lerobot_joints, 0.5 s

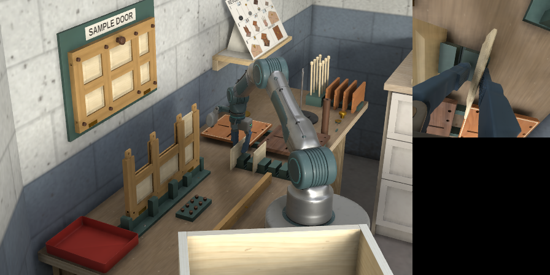R joints 45 55 73 0 51 46, 509 -479 70, 0 0 -100, 100 -2 0, 23. Torso joints 136. Base. Camera -508 1792 1310, 41 -80 -43, -89 -45 0
{"j1.pos": 44.9, "j2.pos": 55.0, "j3.pos": 73.5, "j4.pos": -0.3, "j5.pos": 51.3, "j6.pos": 46.3, "grip.pos": 25, "t1.pos": 135.9, "forward.pos": 0.0, "left.pos": 0.0, "turn_left.pos": 0.0}

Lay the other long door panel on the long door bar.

{"j1.pos": 44.9, "j2.pos": 55.0, "j3.pos": 73.3, "j4.pos": -0.3, "j5.pos": 51.5, "j6.pos": 46.3, "grip.pos": 0, "t1.pos": 135.8, "forward.pos": 0.0, "left.pos": 0.1, "turn_left.pos": 0.0}
